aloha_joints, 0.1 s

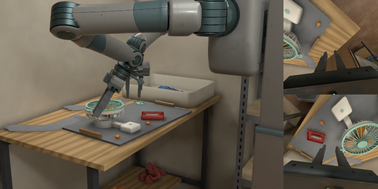R joints 86 14 -107 107 67 -93 -33, 565 -61 141, 27 -30 -92, 76 65 1, 42. L joints 91 34 -121 130 50 -93 -34, 524 245 138, 39 36 -85, -68 74 0, 29. Torso joints 784. Base. Camera -400 1298 569, 54 -80 -25, -83 -56 0
[1.580, 0.592, -2.118, 2.263, 0.880, -1.618, -0.590, 0.23, 1.498, 0.237, -1.872, 1.875, 1.161, -1.625, -0.573, 0.33, 0.784, 0.000, 0.000, 0.000]

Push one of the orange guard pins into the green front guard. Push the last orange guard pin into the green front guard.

[1.536, 0.512, -2.246, 2.368, 0.596, -1.683, -0.623, 0.23, 1.495, 0.162, -2.067, 2.120, 0.877, -1.712, -0.547, 0.26, 0.784, 0.000, 0.000, 0.000]
